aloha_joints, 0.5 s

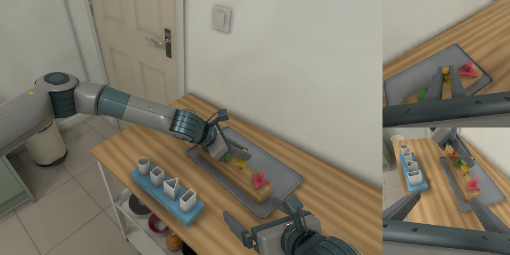R joints 11 76 -17 140 -116 46 17, 508 -273 155, 60 52 -62, 65 -76 0, 128. L joints 87 9 -99 90 -130 40 50, 709 -208 140, 48 -61 -63, -78 -62 0, 16. Torso joints 652. Camera 131 -259 719, 70 29 -65, 39 -92 1
[1.524, 0.155, -1.728, 1.565, -2.265, 0.693, 0.865, 0.13, 0.200, 1.326, -0.302, 2.450, -2.033, 0.811, 0.292, 1.00, 0.652]

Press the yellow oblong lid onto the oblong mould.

[1.625, 0.374, -1.701, 2.007, -2.257, 0.785, 0.928, 0.00, 0.205, 1.327, -0.302, 2.450, -2.027, 0.815, 0.292, 1.00, 0.650]
